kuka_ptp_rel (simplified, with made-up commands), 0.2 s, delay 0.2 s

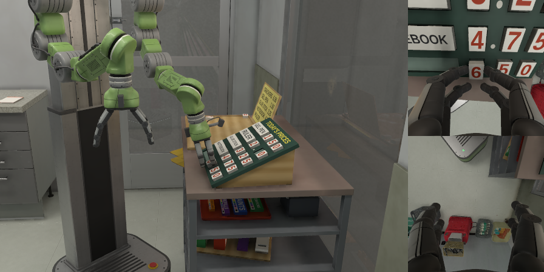R joints 4 -16 75 53 120 148 63, 494 -230 210, 0 0 -100, 61 80 0, 126, tips 18 -74 147, 18 74 147, -18 74 147, -18 -74 147. L joints -20 -16 63 42 136 101 -49, 496 106 48, 14 18 -97, 78 -63 0, 24, tips 18 20 147, 18 -20 147, -18 -16 146, -18 17 146. Torso joints 847. Base. Camera 1356 -819 565, -65 69 -32, 73 69 1

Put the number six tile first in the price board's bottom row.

L: PTP_REL {A1 0.42, A2 0.55, A3 -0.45, A4 -0.37, A5 0.37, A6 -0.26, A7 -0.28}
L: GRIP(9.1)
L: SET_thumb({thumb_x 0.0, thumb_y 0.9, thumb_z 0.3})
L: SET_middle({middle_x 0.0, middle_y -1.2, middle_z 0.7})
